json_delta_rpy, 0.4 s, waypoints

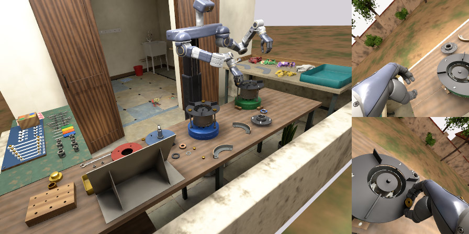R 338 141 207, 1 -1 -100, 99 -13 1, 28, tips 12 24 124, 24 68 125, 6 66 125, -10 42 57, -22 41 52. L 372 413 424, 0 -1 -100, -100 10 0, 22, tips 15 -28 124, 24 -65 125, 6 -65 125, -10 -41 65, -22 -39 59. Base. Camera 1405 -1135 782, -76 45 -47, 55 83 -9

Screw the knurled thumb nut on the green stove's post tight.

{"right": {"position": {"x": 0.1, "y": -0.4, "z": 1.7}, "rotation": {"roll": -0.1, "pitch": 0.0, "yaw": 0.0}, "grip": 0.31, "thumb": {"thumb_x": 2.0, "thumb_y": 0.2, "thumb_z": 0.0}, "index": {"index_x": -1.0, "index_y": 1.0, "index_z": 0.0}, "middle": {"middle_x": 0.0, "middle_y": 3.5, "middle_z": 0.0}, "ring": {"ring_x": 0.0, "ring_y": -1.2, "ring_z": 6.9}, "little": {"little_x": 0.5, "little_y": -0.9, "little_z": 5.0}}, "left": {"position": {"x": -0.1, "y": -0.3, "z": 0.2}, "rotation": {"roll": 0.1, "pitch": 0.1, "yaw": -0.1}, "thumb": {"thumb_x": 0.0, "thumb_y": 0.0, "thumb_z": -0.7}, "index": {"index_x": -0.2, "index_y": -0.8, "index_z": -0.1}, "middle": {"middle_x": 0.0, "middle_y": 0.3, "middle_z": -0.4}, "ring": {"ring_x": 0.0, "ring_y": 0.0, "ring_z": -0.1}, "little": {"little_x": 0.2, "little_y": 0.0, "little_z": -0.1}}, "base": {"forward": 0.0, "left": -0.1, "turn_left": 0.0}}
